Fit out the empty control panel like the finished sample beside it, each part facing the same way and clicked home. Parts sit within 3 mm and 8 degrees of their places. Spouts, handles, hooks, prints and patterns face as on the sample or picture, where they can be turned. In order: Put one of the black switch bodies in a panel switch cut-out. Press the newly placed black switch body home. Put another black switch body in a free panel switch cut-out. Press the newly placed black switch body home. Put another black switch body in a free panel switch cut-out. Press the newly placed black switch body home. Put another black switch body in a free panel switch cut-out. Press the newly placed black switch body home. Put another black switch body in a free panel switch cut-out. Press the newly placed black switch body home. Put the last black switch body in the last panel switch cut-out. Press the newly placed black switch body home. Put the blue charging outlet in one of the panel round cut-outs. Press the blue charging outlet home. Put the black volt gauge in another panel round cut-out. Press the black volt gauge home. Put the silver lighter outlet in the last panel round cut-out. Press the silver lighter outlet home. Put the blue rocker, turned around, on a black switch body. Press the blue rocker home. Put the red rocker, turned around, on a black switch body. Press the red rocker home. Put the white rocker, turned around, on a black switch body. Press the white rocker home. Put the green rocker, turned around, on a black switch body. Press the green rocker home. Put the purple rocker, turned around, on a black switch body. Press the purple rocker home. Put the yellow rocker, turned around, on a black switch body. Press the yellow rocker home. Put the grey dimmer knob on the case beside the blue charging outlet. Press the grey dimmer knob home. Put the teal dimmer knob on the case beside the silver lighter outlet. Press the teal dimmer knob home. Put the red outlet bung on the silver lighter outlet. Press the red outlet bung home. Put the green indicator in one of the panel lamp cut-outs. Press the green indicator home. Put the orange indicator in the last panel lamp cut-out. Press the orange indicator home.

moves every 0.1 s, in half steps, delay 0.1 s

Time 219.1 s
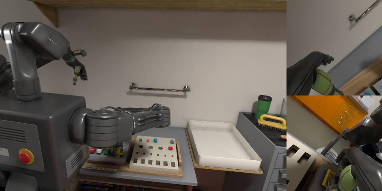C519 R469655452500600502489502401027t516518607i517575608m506544574r490541566l478539560e519586426 L407567505500600500478500402096t515512623i521394624m504394625r487393622l472396602e335553462

R529478514496534500500t500498501
R544484522498554500500t500502499e530488475
R555490528500568500500t500503498e537490465
R561496531502572500500e535498465
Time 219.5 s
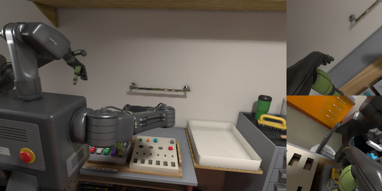C519 R477652456501600500459500409029t516516608i517575608m506544574r490541566l478539560e524585423 L407567505500600500478500402096t515512623i521394624m504394625r487393622l472396602e335553462

R563498533500572500500e533502461
R563498533500574500500e531498463
R561496533502574500500
R561496533502574500500
